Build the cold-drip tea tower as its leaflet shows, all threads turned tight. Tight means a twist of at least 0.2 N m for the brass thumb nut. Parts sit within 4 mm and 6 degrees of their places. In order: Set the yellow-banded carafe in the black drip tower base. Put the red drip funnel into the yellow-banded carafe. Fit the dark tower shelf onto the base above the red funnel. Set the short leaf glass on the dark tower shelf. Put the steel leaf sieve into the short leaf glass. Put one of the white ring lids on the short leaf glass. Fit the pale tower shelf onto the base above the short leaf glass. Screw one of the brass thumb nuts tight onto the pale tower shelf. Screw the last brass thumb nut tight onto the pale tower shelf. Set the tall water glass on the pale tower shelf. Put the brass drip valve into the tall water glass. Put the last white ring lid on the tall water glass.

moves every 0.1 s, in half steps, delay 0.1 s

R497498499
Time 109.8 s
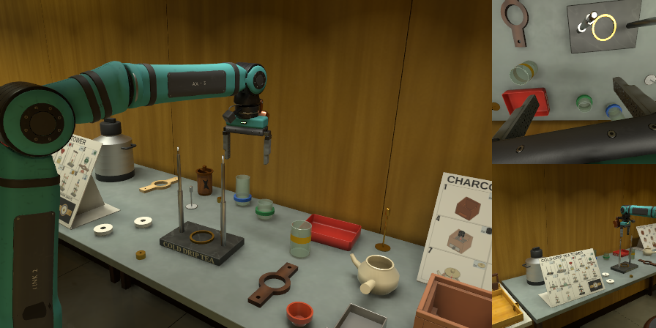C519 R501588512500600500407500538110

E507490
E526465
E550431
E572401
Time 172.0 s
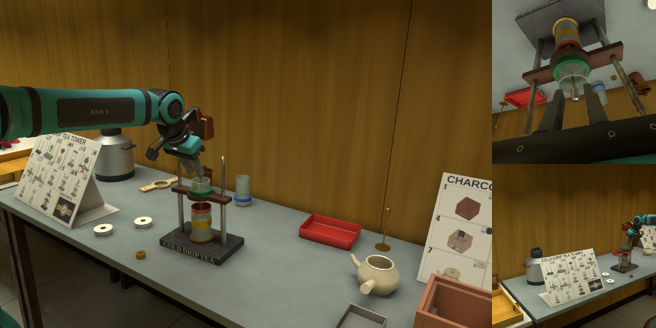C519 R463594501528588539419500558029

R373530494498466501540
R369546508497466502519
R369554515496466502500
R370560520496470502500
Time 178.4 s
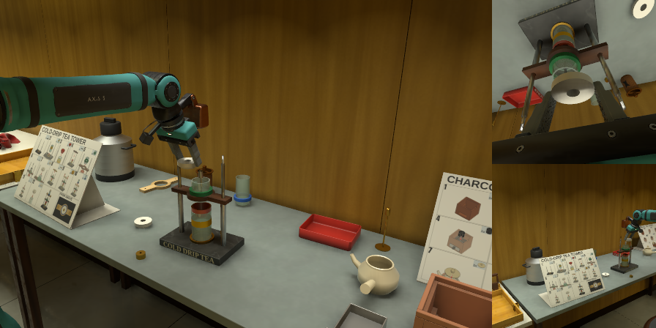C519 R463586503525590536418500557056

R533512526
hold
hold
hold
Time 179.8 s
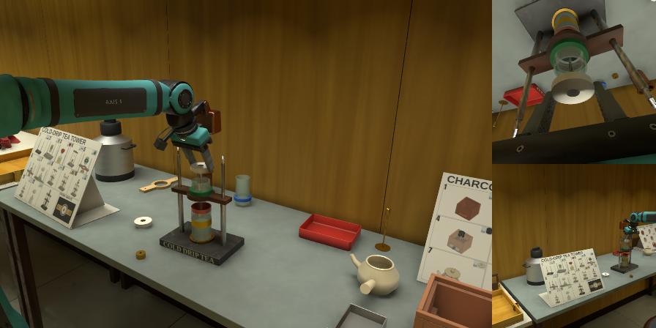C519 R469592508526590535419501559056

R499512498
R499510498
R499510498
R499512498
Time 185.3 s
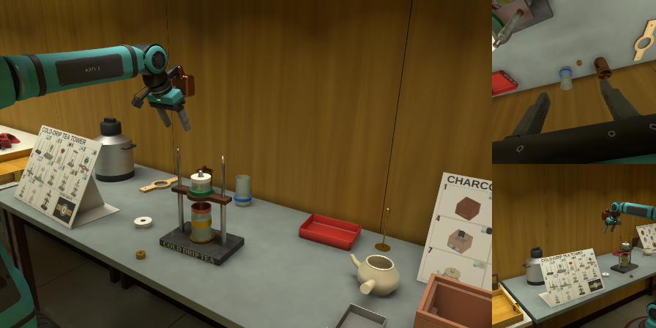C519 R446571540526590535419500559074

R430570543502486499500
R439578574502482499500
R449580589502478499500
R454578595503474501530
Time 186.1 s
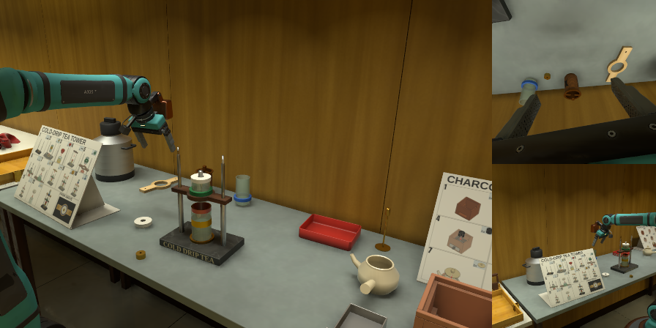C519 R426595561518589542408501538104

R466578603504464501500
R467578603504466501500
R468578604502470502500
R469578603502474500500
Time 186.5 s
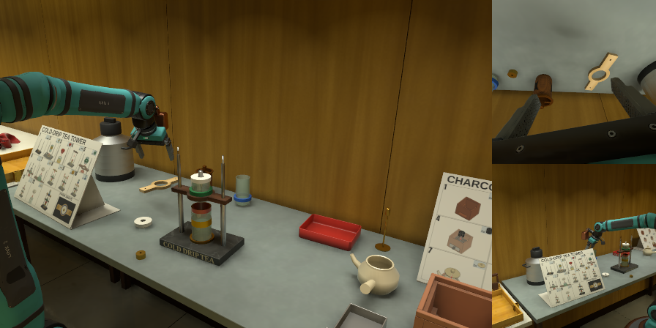C519 R420609579508589546401500517104

R471578603504478499500
R473578603504482500500
R476576604504484502500
R479576605502488502500
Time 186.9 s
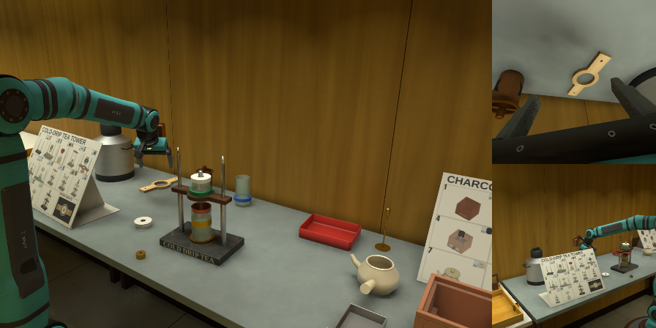C519 R415623597502588547400501503104

R483574600502490500500
R487568594502492500500
R490556576
R494542558
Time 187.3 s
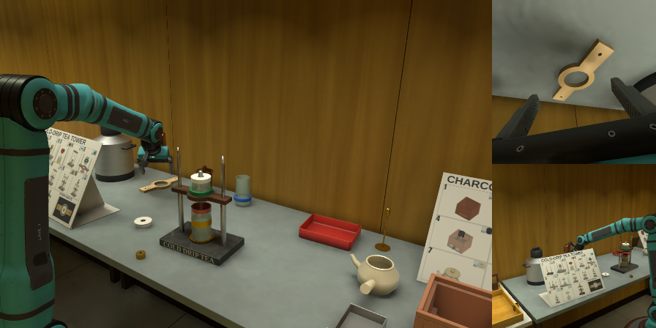C519 R411636615499588548400500497104

R497522534
hold
R500500502
hold
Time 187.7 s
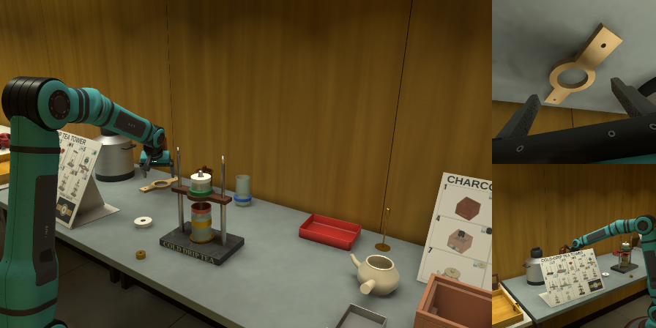C519 R411642622498588548400500496104

hold
hold
R502516508
R503534518
R503548526
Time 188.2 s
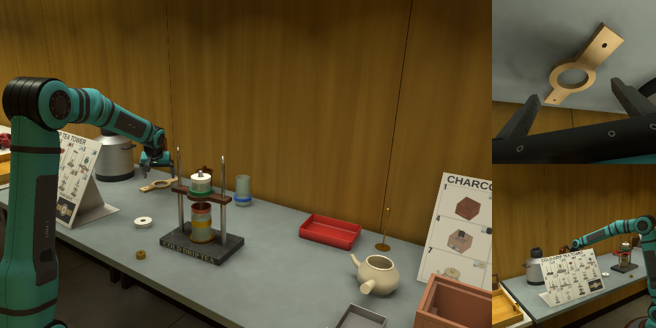C519 R411643623498588548400500496104

R501548526
R499536520
R499526514
hold
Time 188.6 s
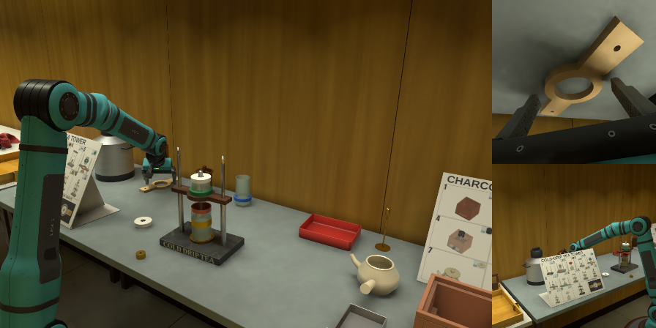C519 R411651628498588548400500496104

R500504502
hold
R500498500500500500460
R500498498500500500460
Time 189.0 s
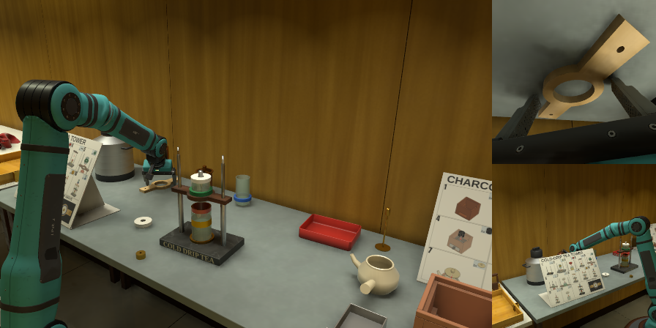C519 R411653629498588548400500496104

R500498498500500500460
R500496498502500500460
R500496498502500500490
R500496498500500500490
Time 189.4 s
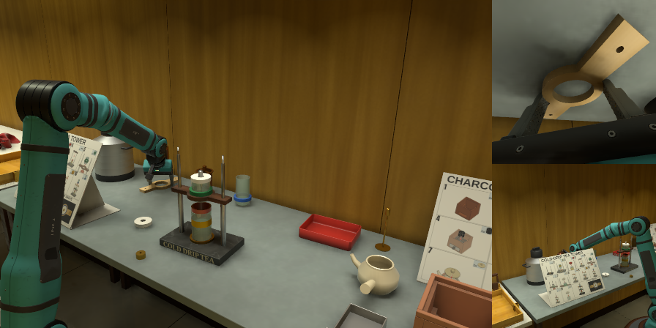C519 R411653629498587549400500496081

R500498498500500500490
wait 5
R500464490
R503428480
R510396460500506500500
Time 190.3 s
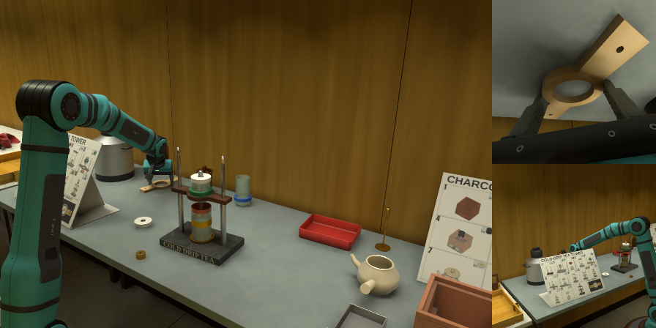C519 R411652628498587548400500496081

R519388441500512500500
R531394423500520500500
R539402410500526500500
R546408403500530500500
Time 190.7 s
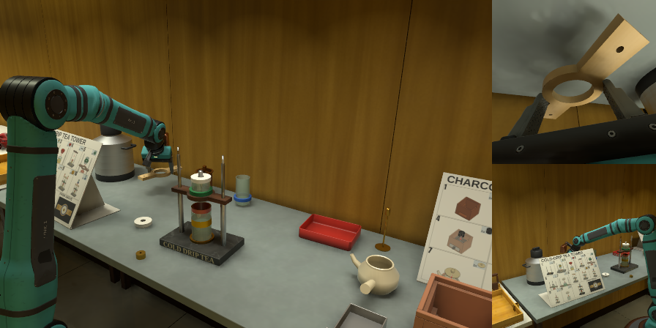C519 R414634620500587549400500502081

R548414399500532500500
R549416396498534498500
R551418395498534498500
R550418394500534498500
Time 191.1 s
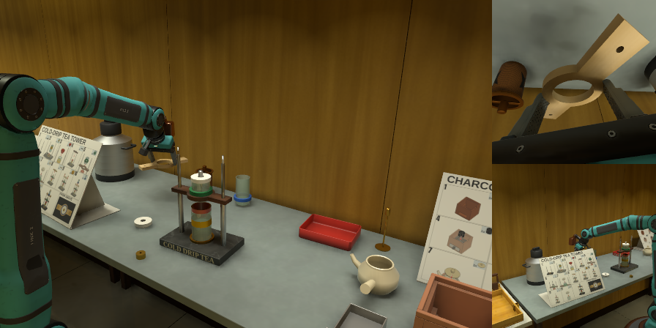C519 R421621605508587548402499517081

R549418392500536500500
R548418393500536500500
R546418393498536501500
R545418393497536499500
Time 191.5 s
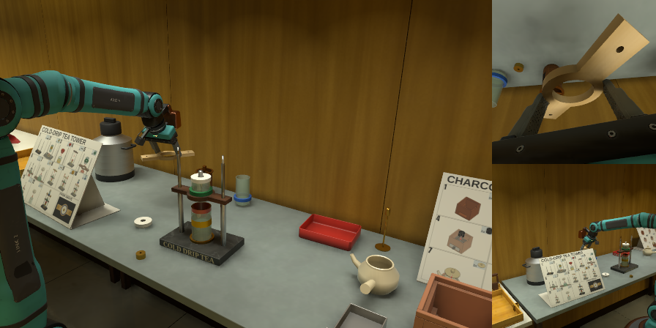C519 R430605585519587545408499540081

R544418391499536498500
R545418389499536498500
R544420387499536498500
R546424386499538498500
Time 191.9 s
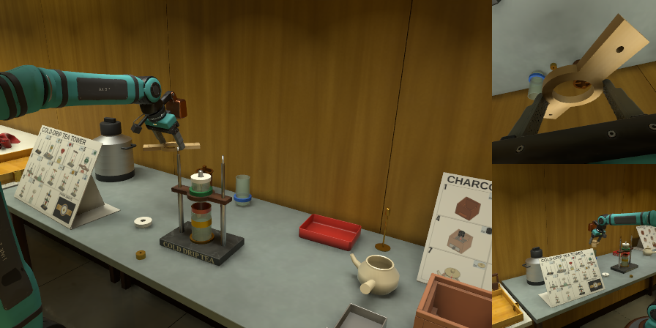C519 R438592566528587540419499558081

R545430384499538498500
R546434381500540500500
R545438378499540499500
R545444374499542499500
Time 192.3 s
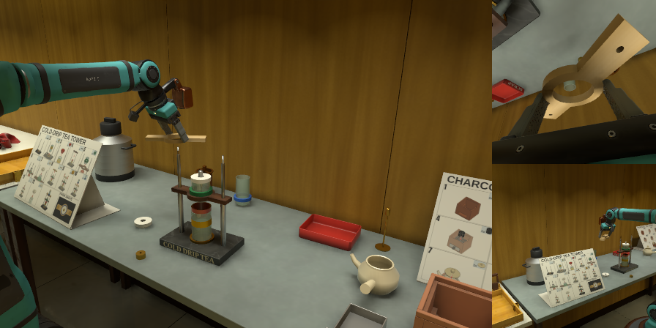C519 R446579546536587533434499575081

R547450372498542499500
R551460370497542501500
R555470372497542501500
R564488385498540499500
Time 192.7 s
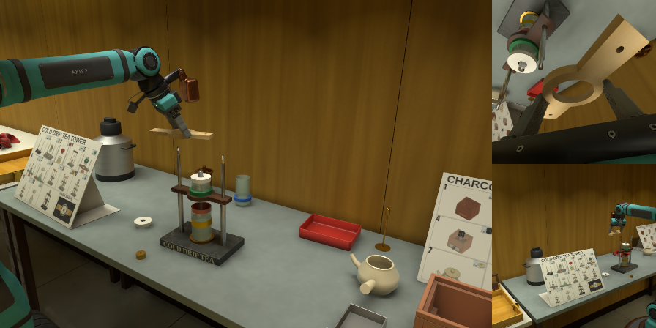C519 R454571525543587523454499589081

R568508401498534499500
R563526434498524499500
R553534464498514499500
R533526486
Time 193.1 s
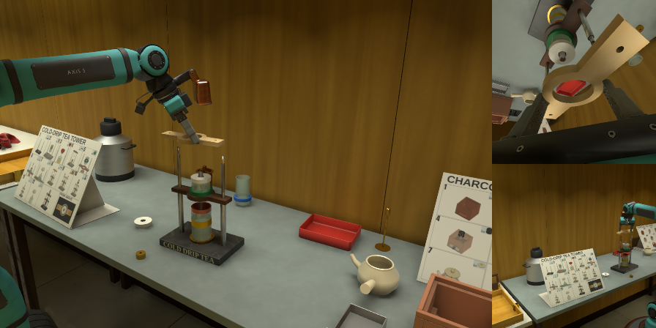C519 R465571507546588514473499596081

R516514496
hold
hold
hold
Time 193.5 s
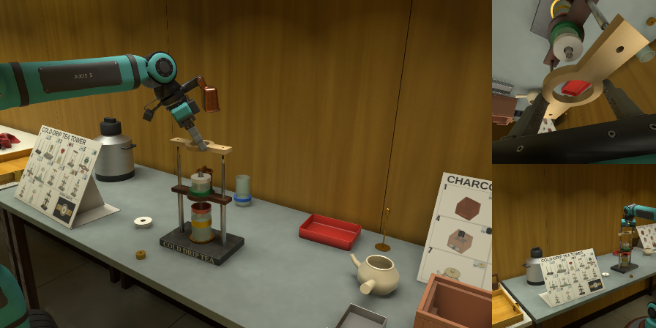C519 R469575506547588512476500597081

R500502498
R499506498
R499508498
R499506498
R499504498500502500500
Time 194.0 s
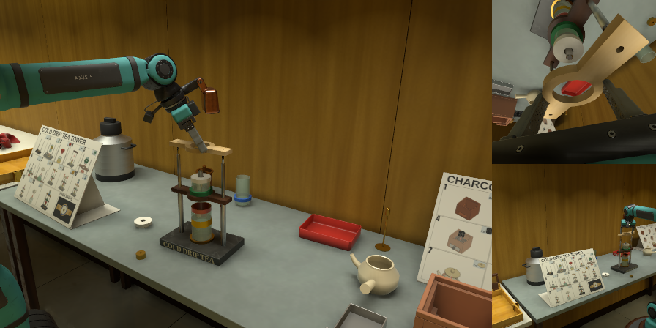C519 R470576506547588512476500597081

hold
hold
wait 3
R499500498
R499502498
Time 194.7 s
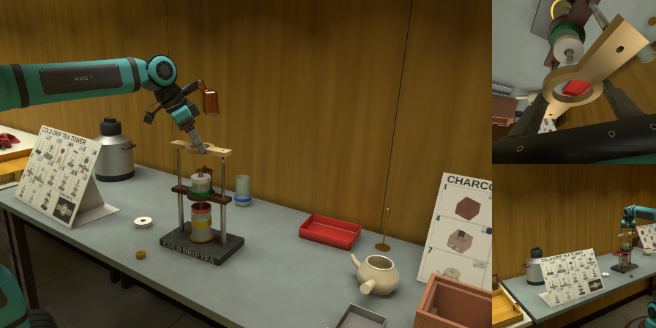C519 R470577506547588511476500597081

R499504498
hold
hold
hold
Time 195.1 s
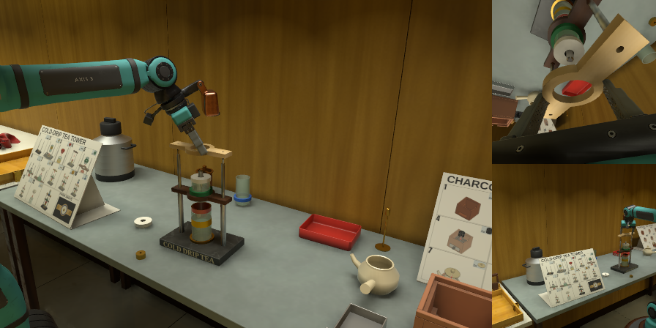C519 R470577506547588511476500597081

R499500498
R499504498
R499508498
R500510498
R500510498
R499510498
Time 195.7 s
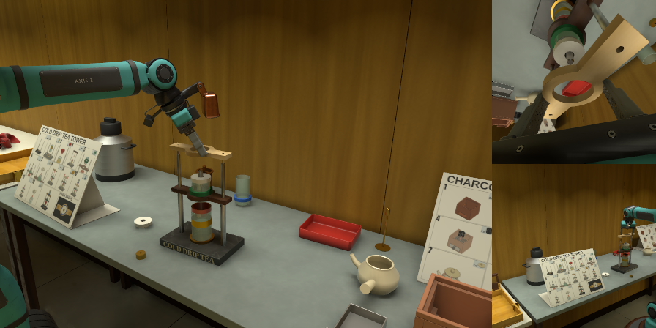C519 R469579506547588511476500597081

R499510498
R499510498
R499510498
R499510498
